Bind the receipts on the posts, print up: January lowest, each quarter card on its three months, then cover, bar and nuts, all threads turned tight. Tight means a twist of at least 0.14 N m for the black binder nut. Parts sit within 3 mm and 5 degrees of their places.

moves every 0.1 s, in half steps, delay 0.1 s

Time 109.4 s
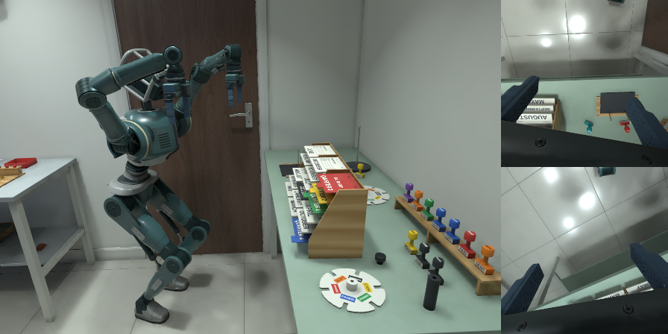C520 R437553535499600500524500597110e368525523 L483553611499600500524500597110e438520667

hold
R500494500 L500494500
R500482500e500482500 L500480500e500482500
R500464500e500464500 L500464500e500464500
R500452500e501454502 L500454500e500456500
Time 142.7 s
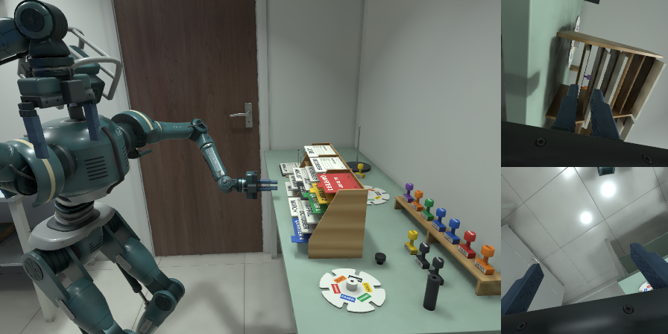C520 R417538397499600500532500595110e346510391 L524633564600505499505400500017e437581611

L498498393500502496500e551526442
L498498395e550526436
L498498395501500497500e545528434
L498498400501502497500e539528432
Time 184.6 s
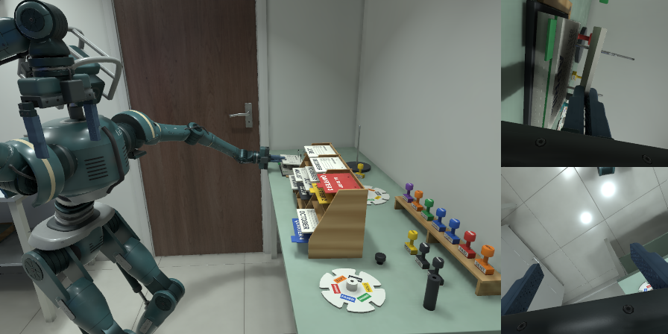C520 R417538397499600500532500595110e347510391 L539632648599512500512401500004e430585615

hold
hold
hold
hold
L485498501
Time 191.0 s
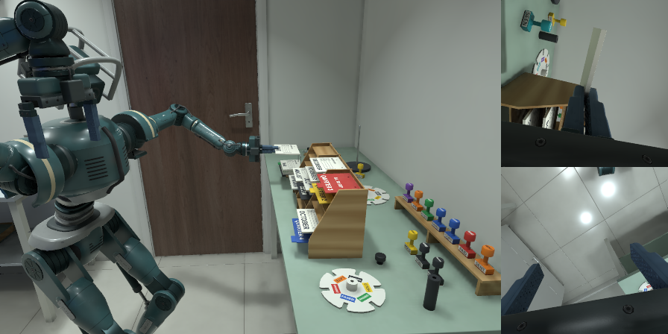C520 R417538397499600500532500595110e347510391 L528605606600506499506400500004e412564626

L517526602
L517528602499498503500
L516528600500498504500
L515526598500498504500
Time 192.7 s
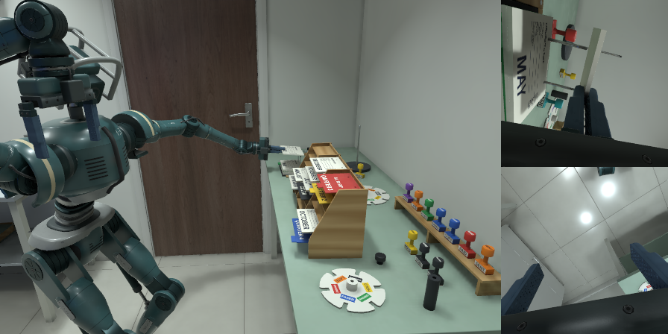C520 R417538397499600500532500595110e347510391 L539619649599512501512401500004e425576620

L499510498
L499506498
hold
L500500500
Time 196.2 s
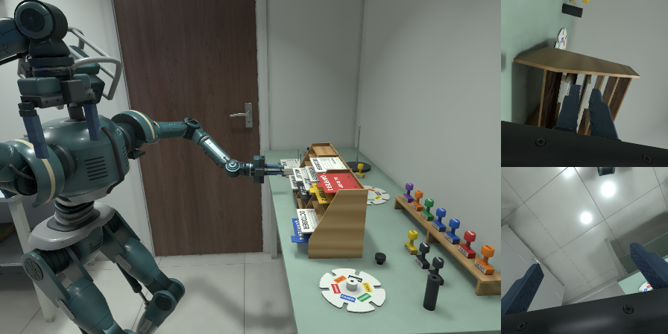C520 R417538397499600500532500595110e347510391 L532620575600507500507400500014e426579619

L509480392499502498500e548530462
L508482390499500498500
L509480392501500497500
L507480393500502496500
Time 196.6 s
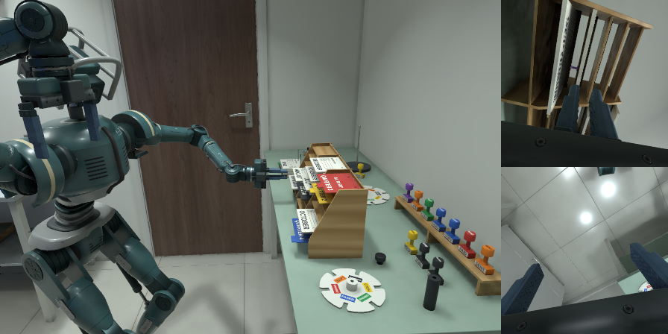C520 R417538397499600500532500595110e347510391 L533616551600506499506400500014e436586610

L507480393
L509482392e552526430
L509482392499500498500e551522424
L508480390e546520420
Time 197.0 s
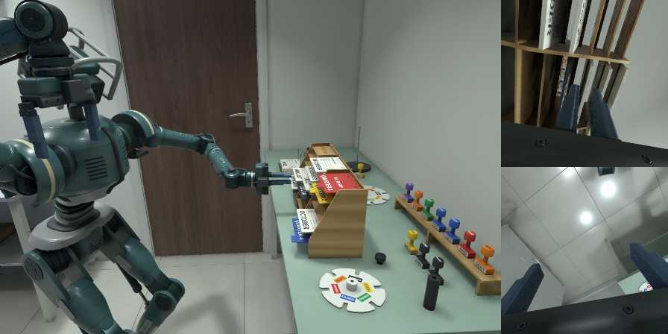C520 R417538397499600500532500595110e347510391 L535612528600504498504400500014e446593597

L509480392501500497500e543518413
L509480392501502497500e537514411
L507482393e533512406
L507482393499500498500e527508405
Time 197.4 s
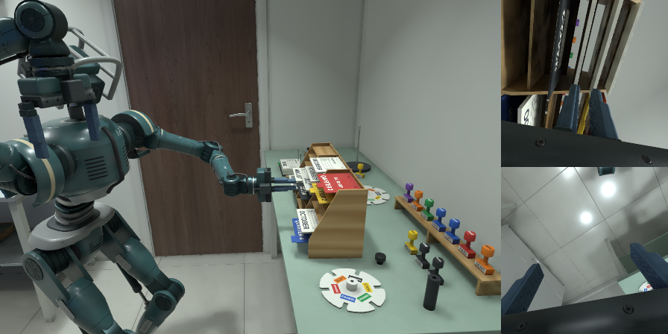C520 R417538397499600500532500595110e347510391 L536607504600502498502400500014e455597578

L506482395498500496500e522504403
L507482401
L504486426
L503492453500502500500
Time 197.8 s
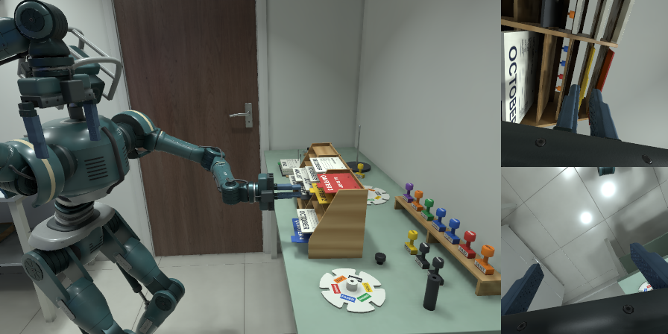C520 R417538397499600500532500595110e347510391 L537604482600500498500400500014e460598557

L501496479
hold
L500500500
hold
L503502501
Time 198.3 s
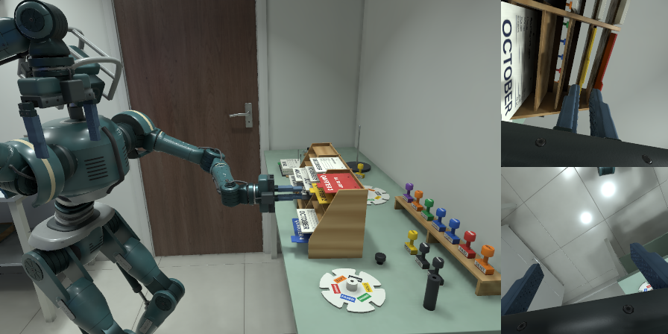C520 R417538397499600500532500595110e347510391 L537603478600500497500400500014e460597551

L516502501
L531502500
L545500499
L551500498
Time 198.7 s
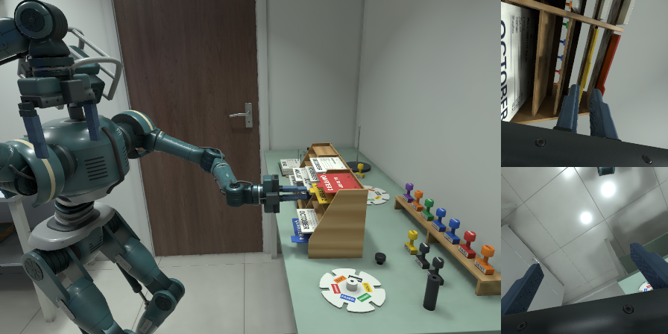C520 R417538397499600500532500595110e347510391 L542603478600500497500400500014e460597550

L547498500
L536500499
L521500501
hold
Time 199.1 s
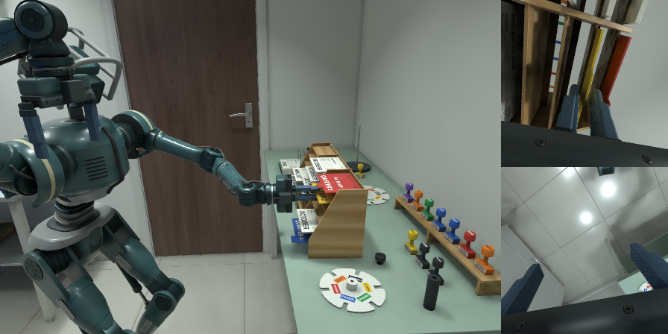C520 R417538397499600500532500595110e347510391 L551603478600500497500400500014e461595545

hold
L498500501500500500486
hold
hold
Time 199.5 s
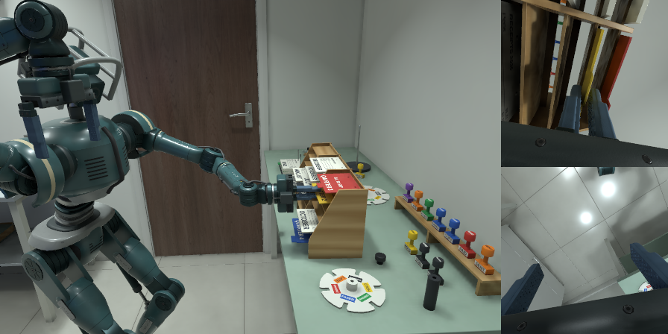C520 R417538397499600500532500595110e347510391 L551603478600500497500400500002e461595545

hold
hold
hold
L486498498
L466496500e500500518
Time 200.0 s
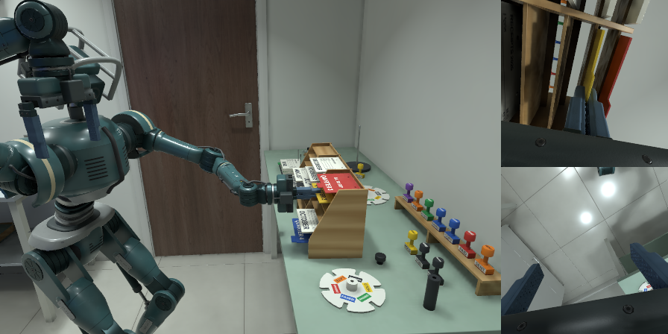C520 R417538397499600500532500595110e347510391 L551603478600500497500400500002e461595545

L435494500e498506530
L411494501e494514537
L396496504e493518538
L396494513e493516538
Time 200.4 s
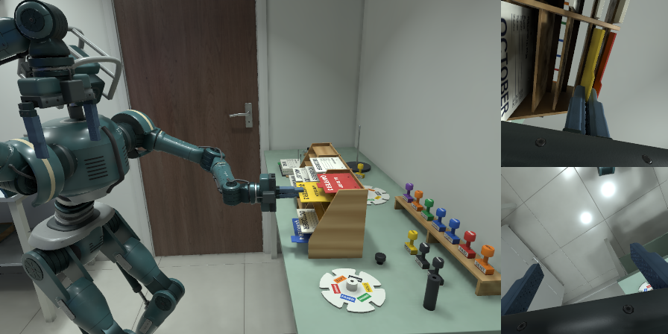C520 R417538397499600500532500595110e346510391 L535602478600500497500400500002e460597551

L411490537
L429486564
L454484589500498500500
L475482603501498502500
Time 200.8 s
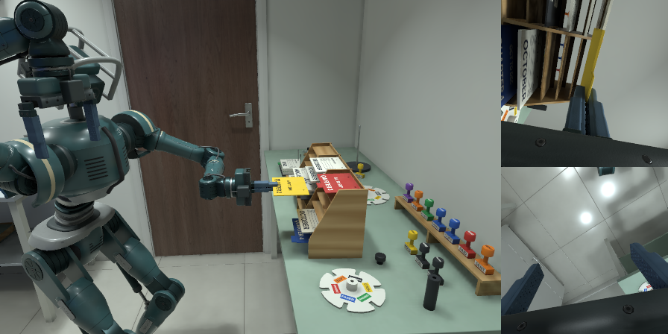C520 R417538397499600500532500595110e347510391 L518600488600501496501400500002e458599563

L485482609e473476604
L487484610501498502500e467468605
L492490610e459466603
L496496610e449464601
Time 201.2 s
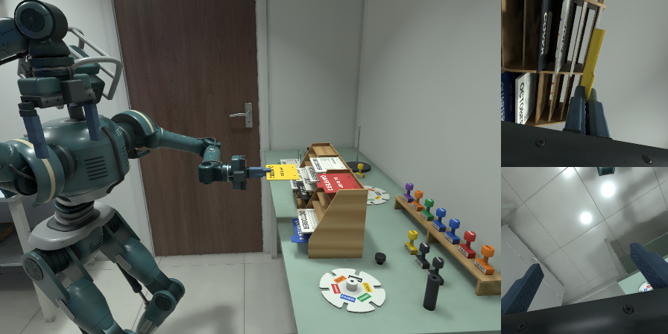C520 R417538397499600500532500595110e347510391 L515596512600502498502400500002e453595585

L502500612499498503500
L506504612
L511512609
L513516608501500502500
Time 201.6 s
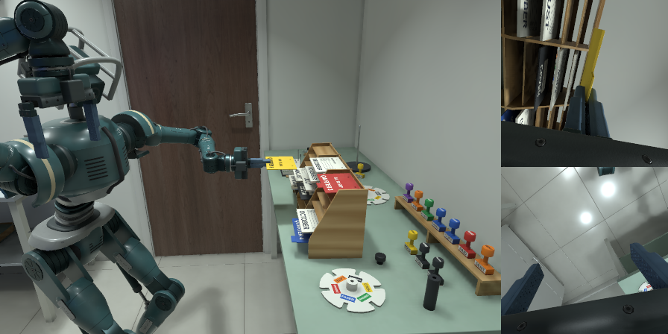C520 R417538397499600500532500595110e347510391 L516597536600504498504400500002e441586606

L515518607
L517518606501498502500
L518520608499498503500
L518520608499500503500
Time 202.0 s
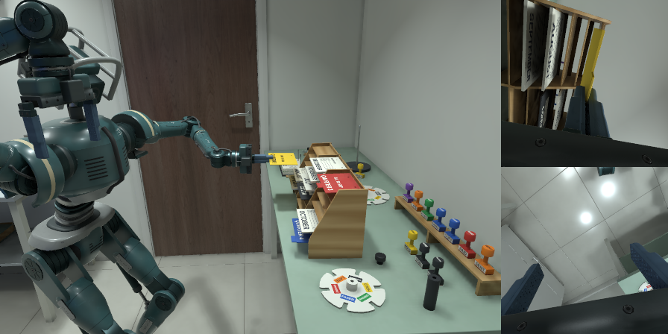C520 R417538397499600500532500595110e347510391 L520601559600505499505400500002e427577618

L518518608501500502500
L517520606502498504500
L517520606
L518520608499500503500
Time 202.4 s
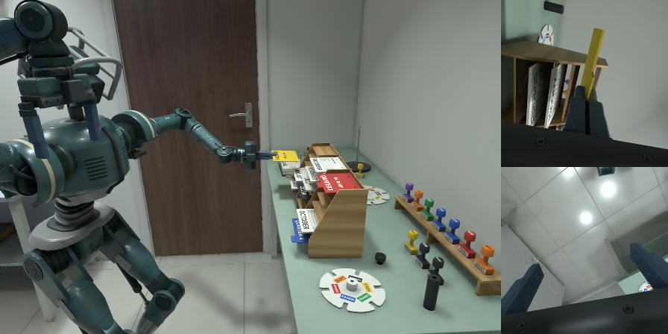C520 R417538397499600500532500595110e347510391 L524605582600507500507400500002e417569624

L516520609499500503500
L515520607
L517520606501498502500
L518520608499498503500
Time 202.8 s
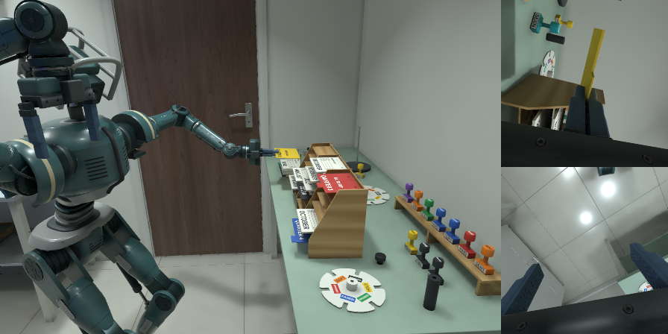C520 R417538397499600500532500595110e347510391 L528609605600508499508400500002e413565626

L518518608499498503500
L515520607499498503500
L515520607
L516520604499500503500
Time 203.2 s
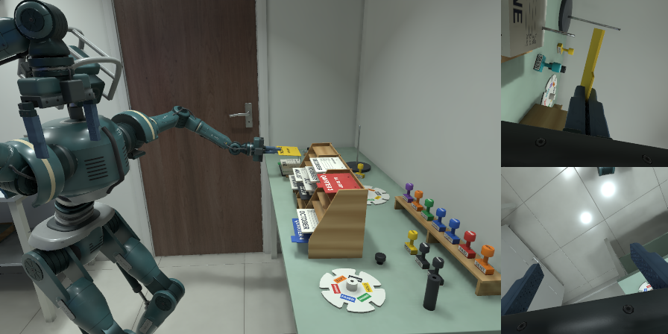C520 R417538397499600500532500595110e347510391 L532613628599510500510401500002e414566625

L518518596
L519518580
L521518550500498500500
L520516521
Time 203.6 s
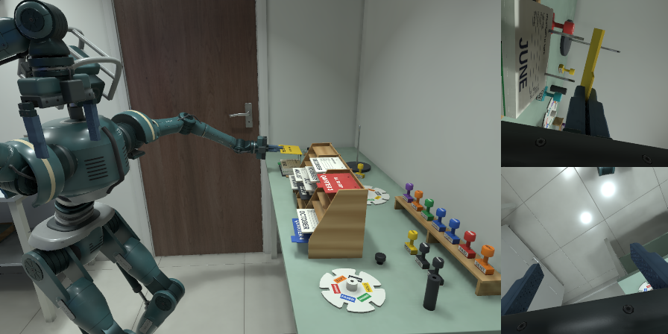C520 R417538397499600500532500595110e347510391 L537617647599511500511401500002e420574622

L514510506
hold
hold
hold
L497498499
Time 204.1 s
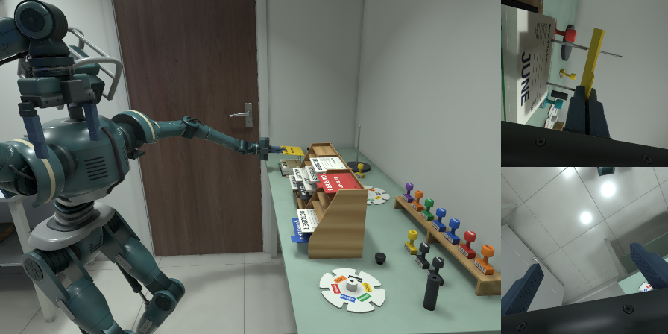C520 R417538397499600500532500595110e347510391 L539619649599511501511401500002e424578620

L496500500
L496504502
L500508500
L500510500
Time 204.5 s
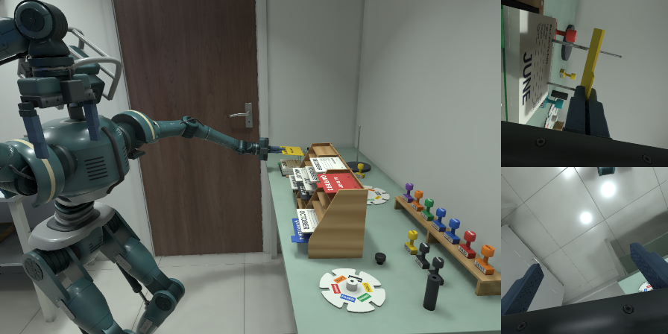C520 R417538397499600500532500595110e347510391 L539620649599511501511401500002e424578620

L500510500
hold
hold
hold
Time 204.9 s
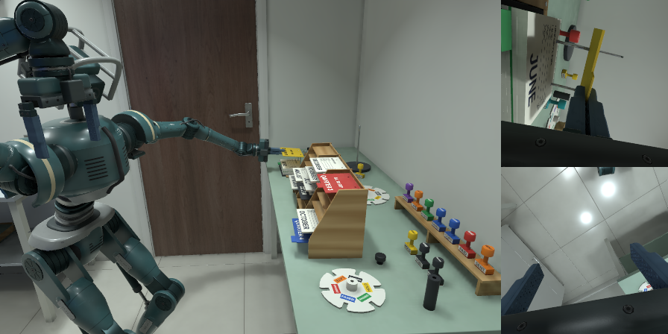C520 R417538397499600500532500595110e347510391 L539621649599511501511401500002e425579620

L500510500
L500524500
L500540500
L500546500499500503500
L500542500
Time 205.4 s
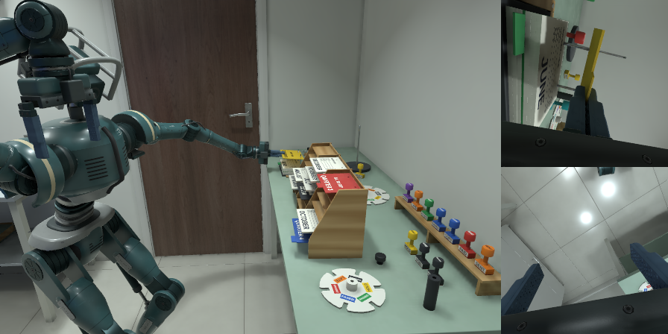C520 R417538397499600500532500595110e347510391 L539626649599511501511401500002e426582618

L500530500500500500512
L499516498
hold
hold
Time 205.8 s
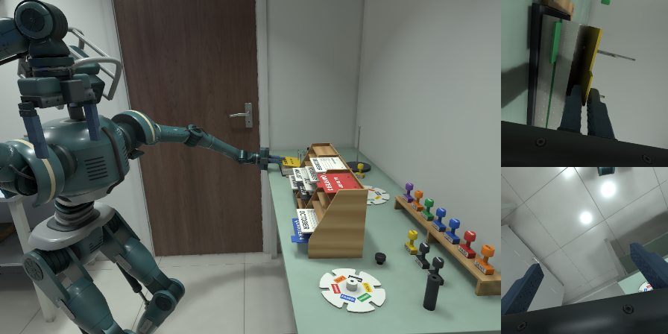C520 R417538397499600500532500595110e347510391 L539633648599512500512401500013e429587615

hold
hold
L487498500
L470496498
L453492488
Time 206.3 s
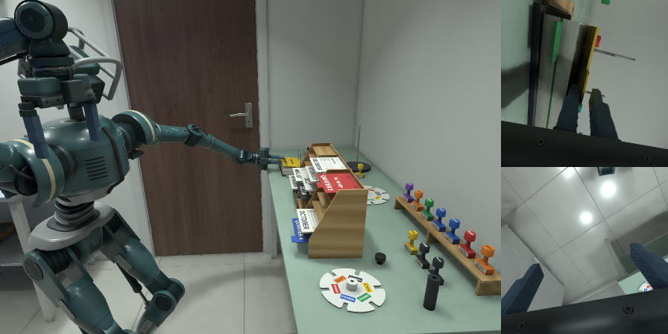C520 R417538397499600500532500595110e347510391 L537632648599512501512401500014e426584618

L450488474500500500503
L467486445501500497500
L489486418501502497500
L503486402501502497500
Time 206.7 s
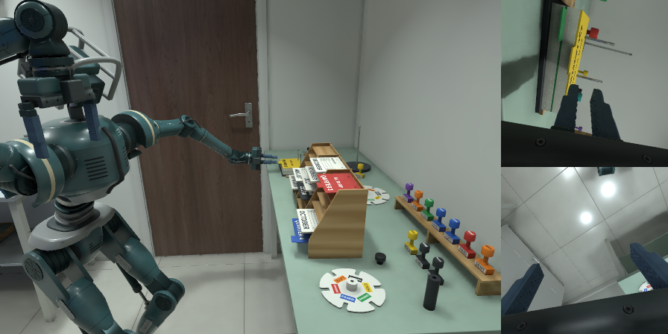C520 R416538397499600500532500595110e347510391 L528630643599511501511401500017e419576623

L507482397500502496500
L508482394
L510482393501502497500
L509482392501502497500
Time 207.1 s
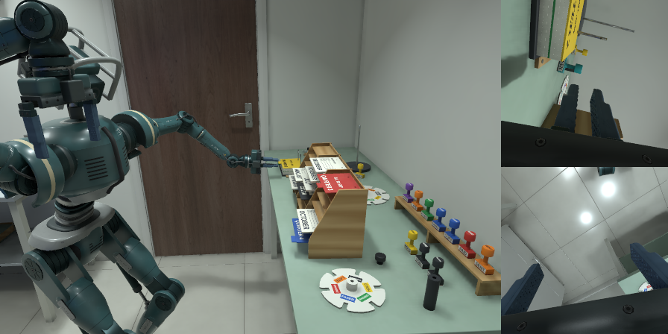C520 R417538397499600500532500595110e347510391 L529627621600509500509400500017e418572624

L507484393501502497500
L508482394
L508482394500502496500
L506484395
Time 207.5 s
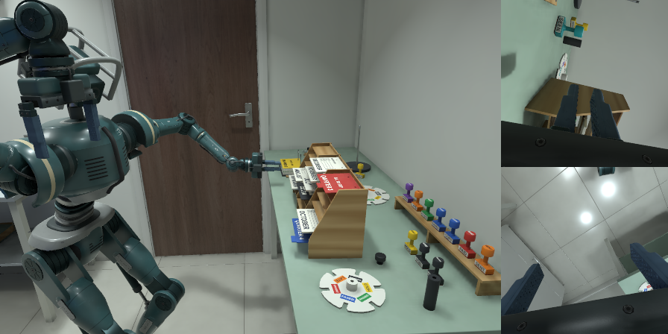C520 R417538397499600500532500595110e347510391 L530623598600508499508400500017e420574623

L506484395
L508482394501500497500e534530478
L508484394500500496500
L508482394500502496500
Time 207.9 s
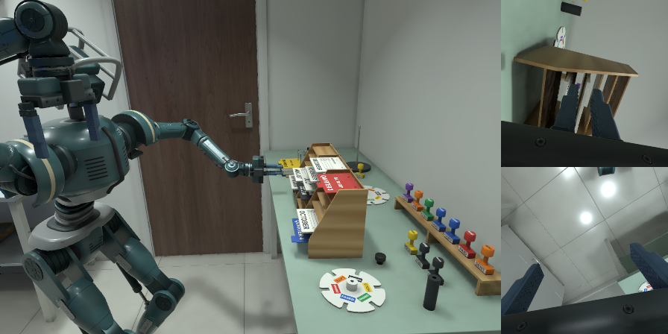C520 R417538397499600500532500595110e347510391 L531619572600505499505400500017e428583617

L508484394
L509482396501500497500
L508482394500500496500
L506484395
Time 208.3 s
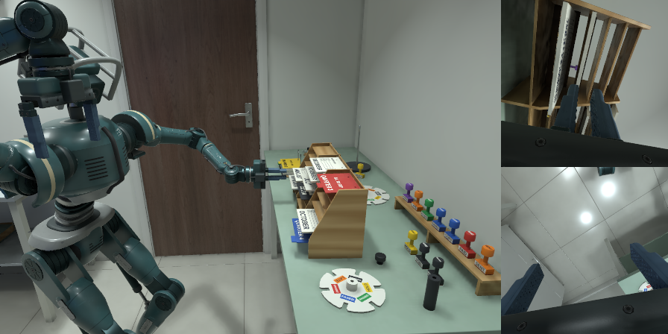C520 R417538397499600500532500595110e347510391 L533616549600503498503400500017e437593607

L507484397499502498500
L507484400499502498500e545528434
L506484407500500496500e542522433
L504488430
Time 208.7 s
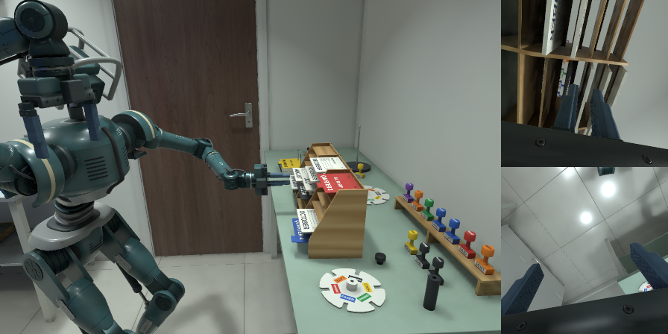C520 R417538397499600500532500595110e347510391 L534612527600501497501400500017e446600592

L504494455
L501498479500502500500
hold
hold
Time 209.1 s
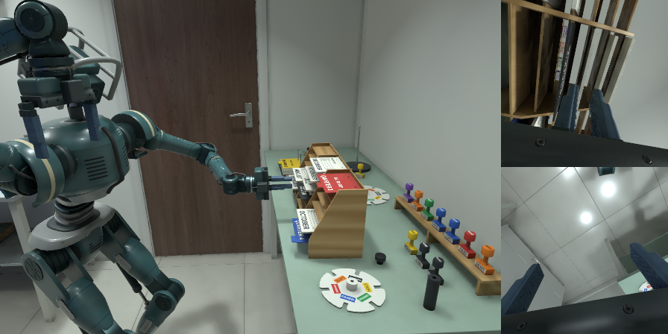C520 R417538397499600500532500595110e347510391 L534611519600500497500400500017e448601588

hold
L518500500
L534500500
L546498498
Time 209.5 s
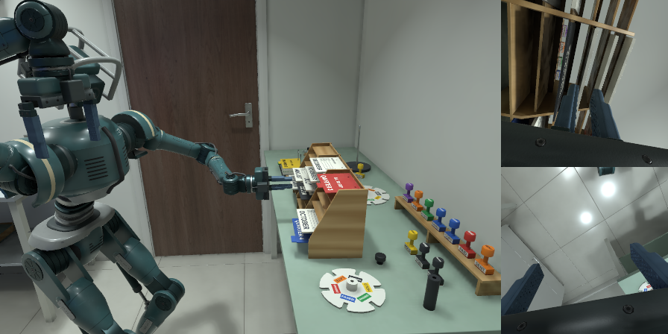C520 R417538397499600500532500595110e347510391 L535611519600500497500400500017e449601588

L549498499
L545498499
L537500501
L521500501
